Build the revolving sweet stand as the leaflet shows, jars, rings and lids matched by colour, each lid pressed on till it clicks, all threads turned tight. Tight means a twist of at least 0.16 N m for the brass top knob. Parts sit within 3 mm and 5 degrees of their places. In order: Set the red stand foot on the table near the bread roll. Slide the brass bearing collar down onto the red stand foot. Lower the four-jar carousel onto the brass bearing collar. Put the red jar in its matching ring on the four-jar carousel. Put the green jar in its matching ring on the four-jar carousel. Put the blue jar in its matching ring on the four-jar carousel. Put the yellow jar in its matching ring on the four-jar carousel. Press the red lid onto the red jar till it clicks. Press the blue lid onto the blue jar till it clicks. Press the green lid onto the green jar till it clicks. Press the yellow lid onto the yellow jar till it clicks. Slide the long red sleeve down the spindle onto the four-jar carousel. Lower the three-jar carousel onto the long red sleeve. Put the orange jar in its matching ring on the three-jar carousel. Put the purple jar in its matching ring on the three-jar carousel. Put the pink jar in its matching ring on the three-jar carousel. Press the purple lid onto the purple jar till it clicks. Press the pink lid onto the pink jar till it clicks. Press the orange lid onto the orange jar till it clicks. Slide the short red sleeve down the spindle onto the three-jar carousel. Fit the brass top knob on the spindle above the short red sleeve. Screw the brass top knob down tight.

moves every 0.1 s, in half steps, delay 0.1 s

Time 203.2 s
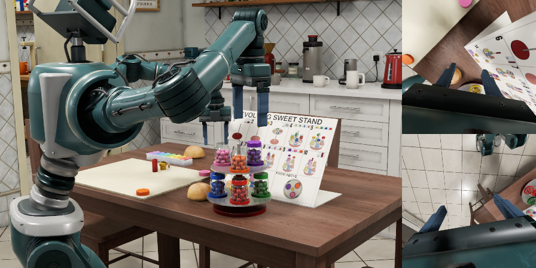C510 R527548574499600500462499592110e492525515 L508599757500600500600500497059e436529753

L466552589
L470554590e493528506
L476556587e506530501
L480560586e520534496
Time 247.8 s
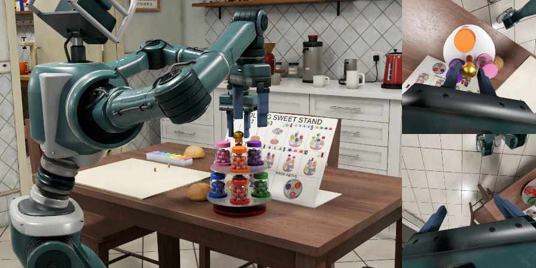C510 R527548574499600500462499592110e492525515 L527580696500600500406500534040e461517730

L500500500500394498500
L500498500500394498500
L500500500498394500500e498484492
L500500500498400500500
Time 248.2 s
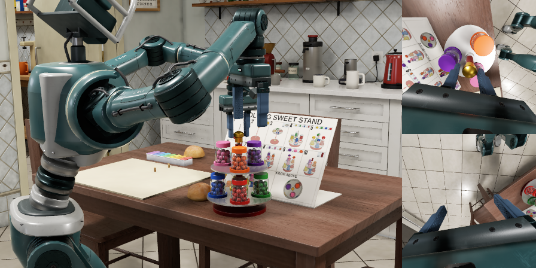C510 R527548574499600500462499592110e492525515 L527580696500600500409500458040e461514729

L500500500500436500500
L500500500
hold
hold
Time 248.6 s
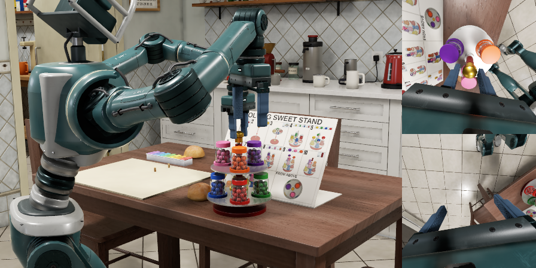C510 R527548574499600500462499592110e492525515 L527580696500600500432500427040e461511728

L500500498
L500500498500500500481
L500500498
hold
hold
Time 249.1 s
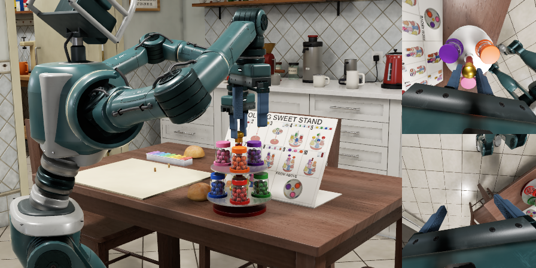C510 R527548574499600500462499592110e492525515 L527580695500600500431500427031e461511728

L502500500500508498500
L502500500500546498500
L502500500500588500500e501512506
L500500500502608500500
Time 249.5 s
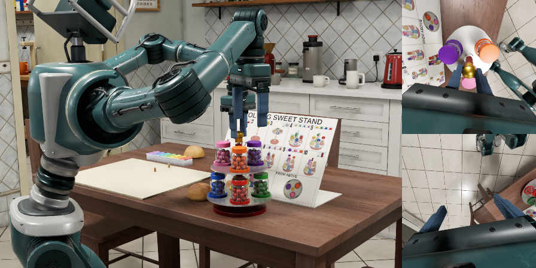C510 R527548574499600500462499592110e492525515 L527580695500600500422500437030e461512728

L500500500502612500500
L500500500500612500500e501514506
L500500500500614500500
L500500500502612500500
